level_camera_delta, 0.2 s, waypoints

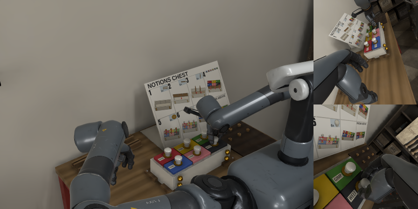R 226 819 1153, 0 100 0, 59 0 81, 24, tips 16 26 124, 25 66 124, 6 66 125, -14 43 57. L -113 728 845, 0 100 1, -43 0 -90, 66, tips 17 -6 124, 27 -88 125, 6 -88 125, -13 -40 67. Base. Camera 936, 0 50 87, 100 0 0

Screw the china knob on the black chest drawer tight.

R500499500500454500504t500499500i500503500m500502500r500500500 L500500500500500500501t500500500i501499500r500500500 B500500500
